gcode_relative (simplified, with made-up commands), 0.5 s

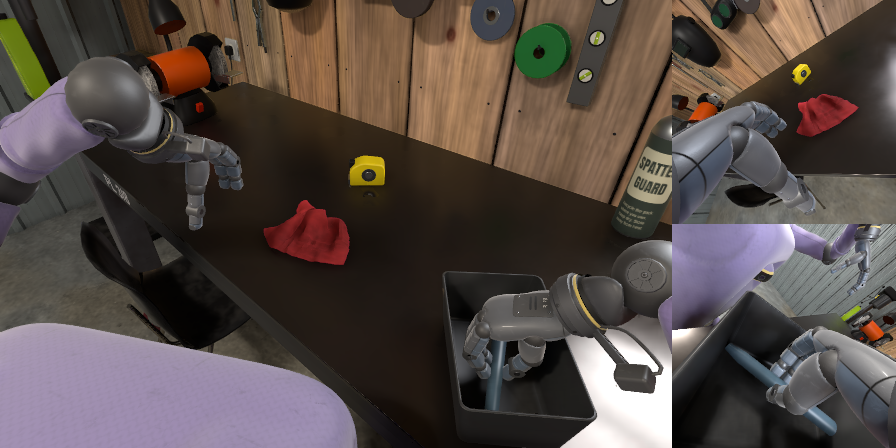R 390 -337 941, 2 10 -99, 13 99 10, 10, tips 17 20 106, 26 45 107, 7 45 107. L 475 48 1081, 0 0 -100, -100 0 0, 83, tips 17 11 104, 26 -92 107, 7 -92 107. Camera 59 -247 1382, 77 22 -59, 25 -97 -4

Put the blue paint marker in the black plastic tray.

T1 G91 G1 X0.3 Y-0.7 Z-2.2 A0.0 B-0.3 C-0.4 S0.0
T2 G91 G1 X0.0 Y-0.1 Z0.0
